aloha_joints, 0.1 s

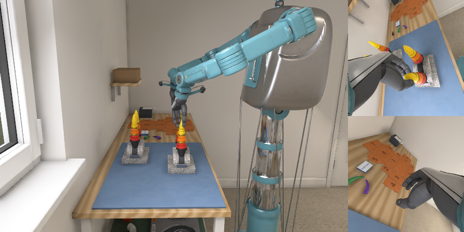R joints 55 42 -77 69 39 -93 128, 472 -429 241, 0 0 -100, -10 -99 0, 40, tips 15 19 125, 24 74 126, 6 74 126. L joints 65 20 -94 78 66 -52 5, 445 46 238, -14 23 -96, -50 82 27, 17, tips 15 -30 124, 24 -62 125, 5 -61 125. Torso joints 554. Base. Camera 513 1286 573, -3 -97 -23, -100 2 1
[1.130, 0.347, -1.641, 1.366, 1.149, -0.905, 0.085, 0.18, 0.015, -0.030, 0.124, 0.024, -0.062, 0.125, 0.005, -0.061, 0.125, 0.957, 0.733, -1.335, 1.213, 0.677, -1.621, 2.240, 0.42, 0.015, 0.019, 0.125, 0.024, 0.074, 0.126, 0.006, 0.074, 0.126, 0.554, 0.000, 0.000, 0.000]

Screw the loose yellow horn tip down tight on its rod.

[1.140, 0.295, -1.625, 1.231, 1.442, -0.954, -0.610, 0.02, 0.016, -0.043, 0.120, 0.023, -0.055, 0.123, 0.005, -0.053, 0.122, 0.957, 0.734, -1.335, 1.217, 0.677, -1.622, 2.241, 0.42, 0.015, 0.019, 0.125, 0.024, 0.074, 0.126, 0.006, 0.074, 0.126, 0.554, 0.000, 0.000, 0.000]
